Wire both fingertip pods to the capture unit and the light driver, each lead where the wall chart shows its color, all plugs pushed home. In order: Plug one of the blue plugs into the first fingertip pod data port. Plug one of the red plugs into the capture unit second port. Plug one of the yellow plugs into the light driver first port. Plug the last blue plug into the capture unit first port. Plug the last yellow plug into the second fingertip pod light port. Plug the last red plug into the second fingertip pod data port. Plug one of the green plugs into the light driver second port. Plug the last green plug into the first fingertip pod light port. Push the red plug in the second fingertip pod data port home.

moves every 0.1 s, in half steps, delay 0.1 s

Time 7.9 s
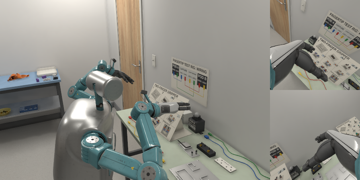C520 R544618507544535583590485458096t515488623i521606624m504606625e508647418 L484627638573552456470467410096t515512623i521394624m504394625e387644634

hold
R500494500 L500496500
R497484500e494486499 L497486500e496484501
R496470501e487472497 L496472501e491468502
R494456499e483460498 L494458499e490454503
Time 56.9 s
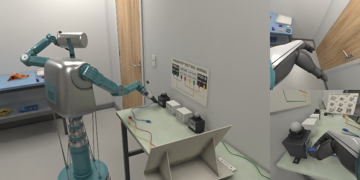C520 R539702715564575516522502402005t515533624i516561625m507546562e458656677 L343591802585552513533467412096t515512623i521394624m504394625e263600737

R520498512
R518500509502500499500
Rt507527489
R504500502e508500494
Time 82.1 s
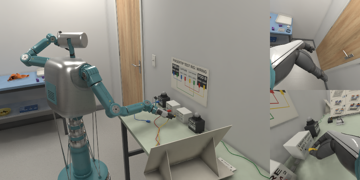C520 R563702642580550533538500407000t516536623i519558625m507545562e454671612 L343591802584552513533467412096t515512623i521394624m504394625e263600737

hold
hold
hold
R501500502500508503500
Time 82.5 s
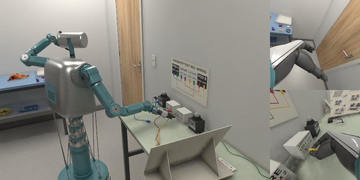C520 R563702642580550533538500408001t516536624i516558625m507545562e454671612 L343591802584552513533467412096t515512623i521394624m504394625e263600737

R504500505498516504500
R507500505497518505500
R507500505497514505500
R505500503498508504500
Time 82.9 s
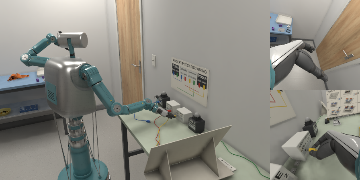C520 R564702642581553523528500404001t516536624i516558625m507545562e456672619 L343591803584552513533467412096t515512623i521394624m504394625e263600737

R505500503
R508498504
R508500504
R507500502
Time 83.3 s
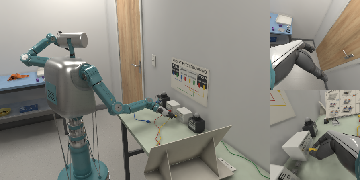C520 R566702643581554522526499403001t516536624i516558625m507545562e458671621 L343591803584552513533467412096t515512623i521394624m504394625e263600737

hold
Rt502514496i502486495
Rt503517494i503483493
R503500500502502499500t503522491i504478490m500500501
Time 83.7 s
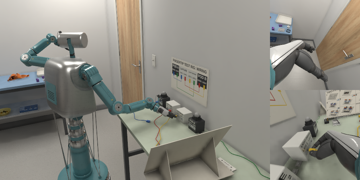C520 R566702643581554522526499404001t516536624i516558625m507545562e458671621 L343591802585552513533467412096t515512623i521394624m504394625e263600737

R508500504504506502500t504525489i505476488
R515500509508510504500t504527488i505473487
R519500513t505528487i505471485
R520500512i506472486
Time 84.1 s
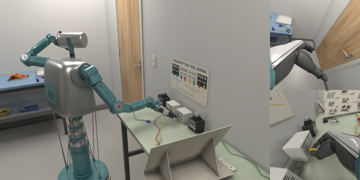C520 R567702643582555519521503402000t514537623i516558625m507545563e460670625 L343591802585552513533467412096t515512623i521394624m504394625e263600737

R519500510
hold
R505500503
R501500502
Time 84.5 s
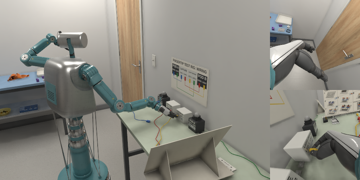C520 R568702644582554519521503402000t514538623i516559625m507545563e461670626 L343591802585552513533467412096t515512623i521394624m504394625e263600737

R501500502
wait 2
Lm500501500
Rt507527488i506471485 Li498500500m500515500
Li496500500m500547485
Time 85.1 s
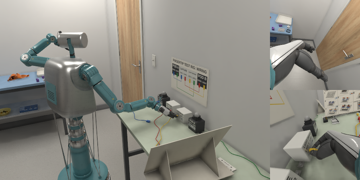C520 R568702644582554520521503402000t514538623i516559625m507545563e460670625 L343591802585552513533467412096t515512623i521394624m504394625e263600737

Li495500500m501556465
Li496500500m502544453
Lm502519463
hold
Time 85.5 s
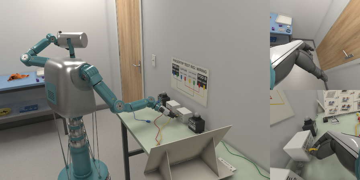C520 R568702644582554520521503402000t515537623i516559625m507545563e460670625 L343591802585552513533467412073t515512623i516395624m505454586e263600737

hold
Rt508527487 Lm500501498
R501500502
Lm500500499
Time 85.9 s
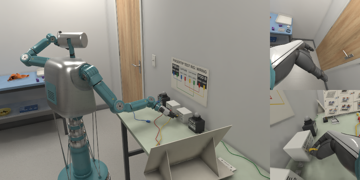C520 R568702644582554520521503402000t515537623i516559625m507545563e460670625 L343591802585552513533467412072t515512623i516395624m506456575e263600737

R501500502t504514495i503484494
Rt499500500i500499500
Rt500499500i500501500
Rt500499500i500501500
Rt500498500i499501500
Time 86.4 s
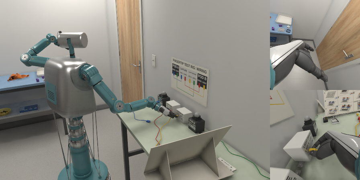C520 R568702644582554520522503402002t514536623i516561625m507545563e460670625 L343591802584552513533467412072t515512623i516395624m506456574e263600737

R500500500t500497500i499502500
Rt500491500i499507499m500498503
Ri500508499m500499503
Rt501494501i500505500m500499507
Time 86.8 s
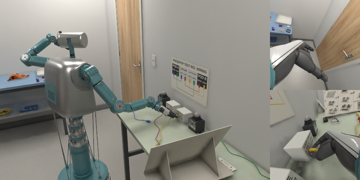C520 R568702644582554520522504402011t514529623i515567625m507544565e460670625 L343591802584552513533467412072t515512623i516395624m506456574e263600737

hold
R496496498t501493501i500505501m500500506 Lt500495501i500510501
R489486496t500488500i500510500m499500505 Lt500489501i500516501
R481468495500498500500t500484500i500515500e489504470 Lt500489501i500516501
